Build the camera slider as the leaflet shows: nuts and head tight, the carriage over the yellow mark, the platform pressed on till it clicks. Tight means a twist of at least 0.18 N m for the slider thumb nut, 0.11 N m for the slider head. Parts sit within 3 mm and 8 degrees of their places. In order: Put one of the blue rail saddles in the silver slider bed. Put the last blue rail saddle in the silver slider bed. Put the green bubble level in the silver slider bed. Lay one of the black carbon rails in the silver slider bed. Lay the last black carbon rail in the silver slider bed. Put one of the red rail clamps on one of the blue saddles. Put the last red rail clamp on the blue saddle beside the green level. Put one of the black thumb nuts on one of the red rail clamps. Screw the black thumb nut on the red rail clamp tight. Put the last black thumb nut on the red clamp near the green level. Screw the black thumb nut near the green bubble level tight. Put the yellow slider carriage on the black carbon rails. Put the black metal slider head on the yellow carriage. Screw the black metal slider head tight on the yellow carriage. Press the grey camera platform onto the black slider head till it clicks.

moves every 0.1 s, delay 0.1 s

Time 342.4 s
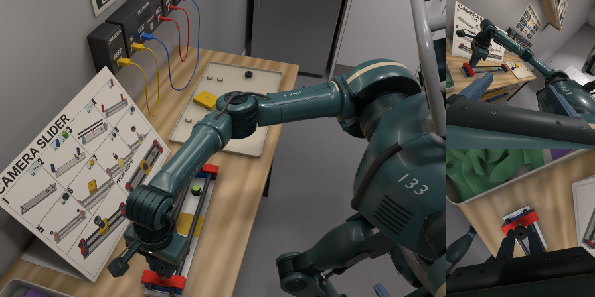C546 R475680341500600500408500540025e510631408 L541621300466512593584459536110e603675248

R499502496
R499504498
R500505500
R500505500
R500504500
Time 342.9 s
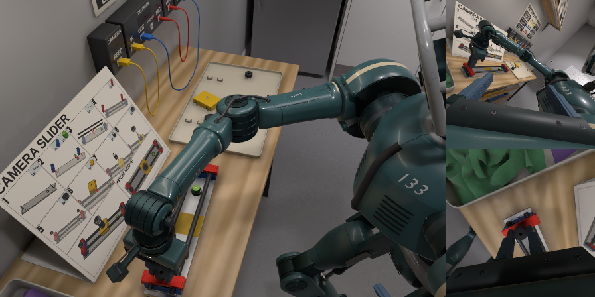C546 R475681339500600500408500540025e511632406 L541621300466512593584459536110e604675248

R500505500
R500505500
R500505501
R500505501
R500505500
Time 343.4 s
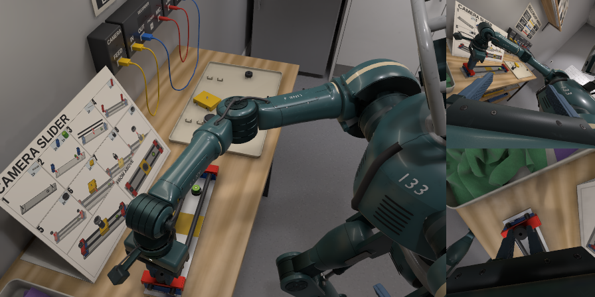C546 R475684339500600500408500540025e511633406 L541621300466512593584459536110e604675248

R500505500
R500507500
R500500500
hold
hold
hold
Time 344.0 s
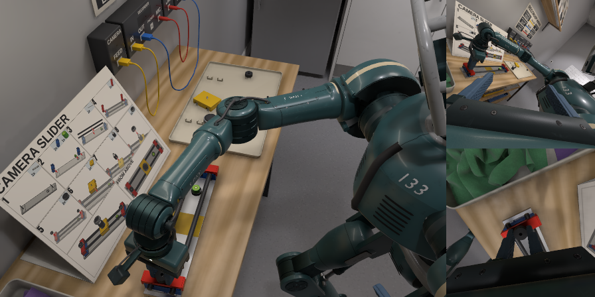C546 R475684339500600500408500540025e511633406 L541621300466512593584458536110e604675248

hold
hold
R500500500500516501500
R500501500500533501500
R500501500500545501500
R500501500499549501500
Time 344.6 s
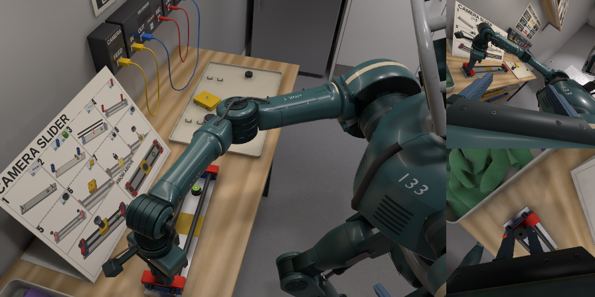C546 R475684339500600500424500565025e511634406 L541621300466512593584459536110e603675248

R500501500499552501500
R500501500499552501500
R500501500500552501500
R500501500499551501500
R500501500499552500500
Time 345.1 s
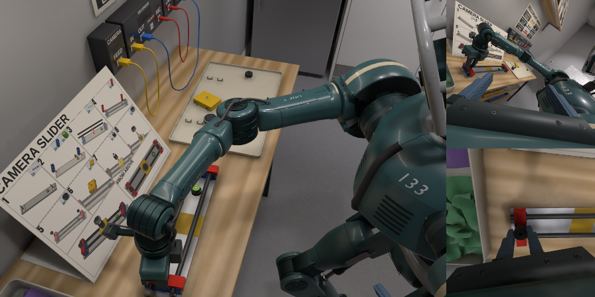C546 R475684339499600500507500600025e511634406 L541621300466512593584459536110e604675248

R500501500499552500500
R500501500499552500500
R500501500499552501500
R500501500499552501500
R500501500499551501500
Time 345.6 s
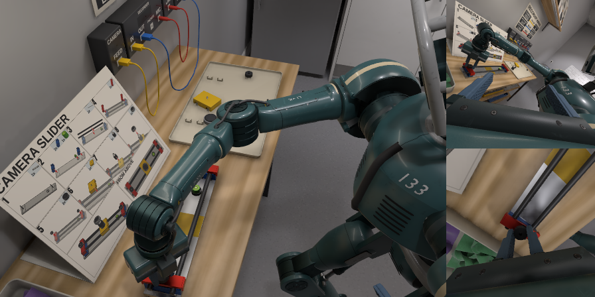C546 R475684339499600501584500555025e511635405 L541621300466512593584459536110e604675248

R500501500498548501500
R500501500498542501515
R500501500499525500508
R500501500500510500500
hold
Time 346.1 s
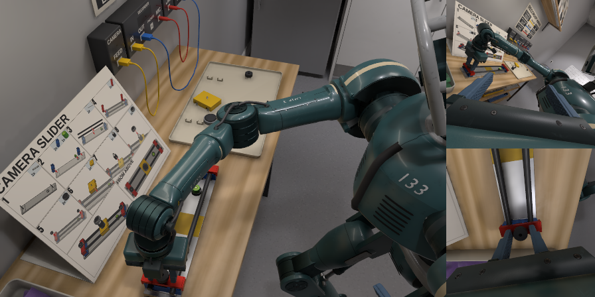C546 R475684340500600500600500492033e511636405 L541621300466512593584459536110e603675248

R500499500500497501500
R500499500500481500500
R499499500500464500500
R499500500501451499500
R500500500501446499500
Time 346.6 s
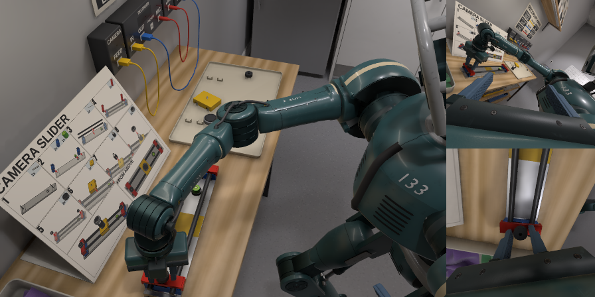C546 R475684339499600500597501525033e511636406 L541621300466512593584459536110e603675248

R500500500501444499500
R500500500501443500500
R500500500501442500500
R500500500501443500500
R500500500501443499500
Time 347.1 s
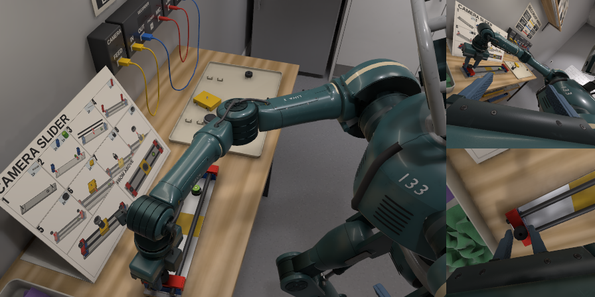C546 R475684339499600500539500592033e511634406 L541621300466512593584459536110e604675248

R500500500501443499500
R500500500501443499500
R500500500501442499500
R500500500501442499500
R500500500500443500500
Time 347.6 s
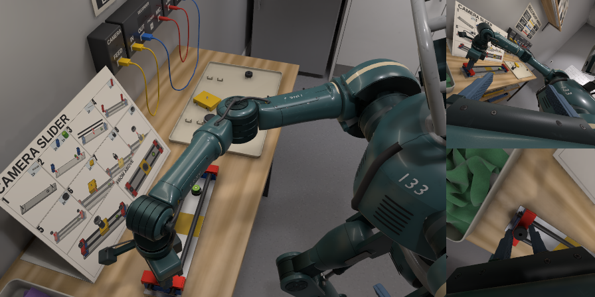C546 R475684339500600501434499575033e511633406 L541621300466512593584459536110e604675248

R500500500500443500500
R499500500501442499500e501501500
R500500500501442499500
R500500500501443500500
R500500500501443500500
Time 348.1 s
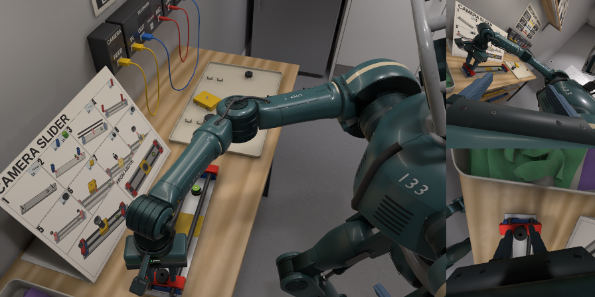C546 R475684339500600500402500482033e511633406 L541621300466512593584459536110e604675248

R500500500501443500500
R500500500501444499500
R500499500501442499500
R500499499501442499500
R500500500501444500500
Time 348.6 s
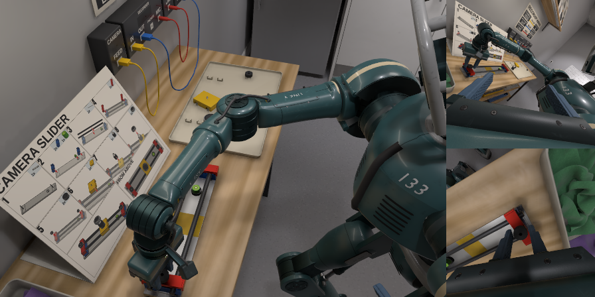C546 R475684339500600500465500406033e510632406 L541621300466512593584459536110e604675248

R500501500501448500500
R500500501501454500500
R500500500501471500500
hold
hold
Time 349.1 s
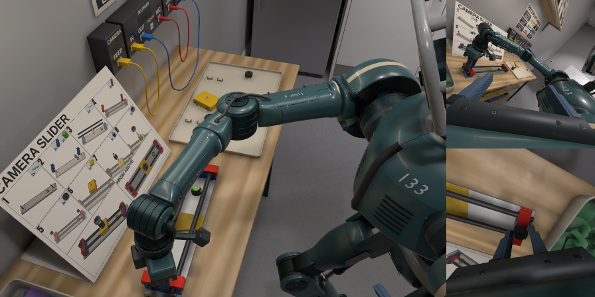C546 R475684339499600500537500407033e510631406 L541621300466512593584459536110e604675248

R500500500500500500467
hold
hold
hold
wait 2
R500500500500519500500
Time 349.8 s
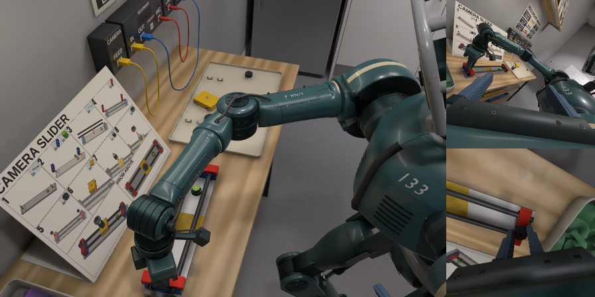C546 R475684339499600500537500407026e510631406 L541621300466512593584459536110e604675248

R500500500499538500500
R500500500499550500500
R500500500499554500500
R500500500499556501500
R500500500498557501500
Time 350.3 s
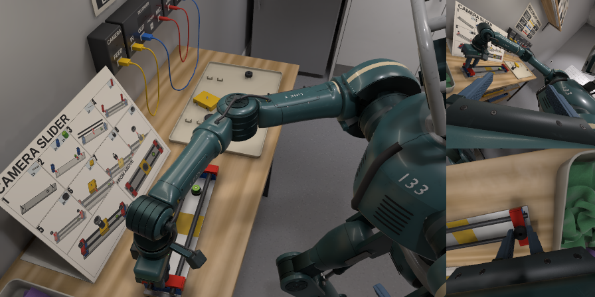C546 R475684339500600501484501401026e511631405 L541621300466512593584459536110e604675248

R500500500498557501500e499505501
R500500500498557501500
R500500500499557501500
R500500500499558502500
R500500500499558502500
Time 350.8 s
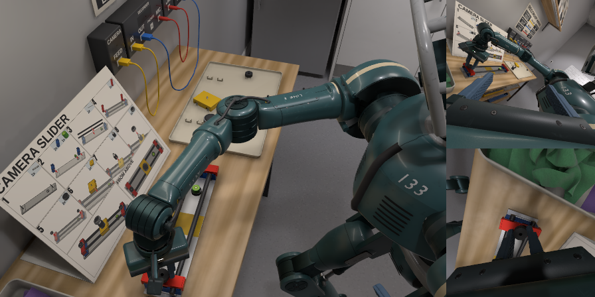C546 R475684339501600500404501471026e511633406 L541621300466512593584458536110e603675248

R500500500499557502500
R500500500499558501500
R500500500499557501500
R500500500499558501500
R500500500499558501500
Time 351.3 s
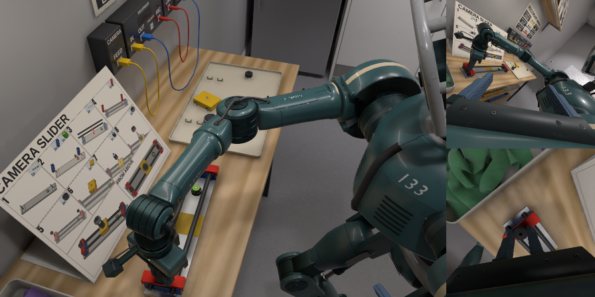C546 R475684339500600500426500567026e511633406 L541621300466512593584459536110e603675248

R500500500499558501500
R500500500499557501500
R500500500499558500500
R500500500499557500500
R500500500499557501500
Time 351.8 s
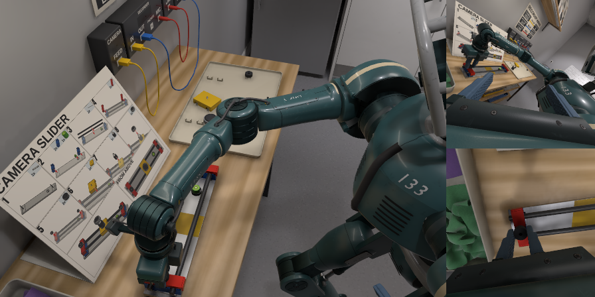C546 R475684339500600500520500598026e511634406 L541621300466512593584459536110e603675248

R500500500499557501500e501505501
R500500500498558501500
R500500500499557501500
R500500500499552501500
R500500500499545501515
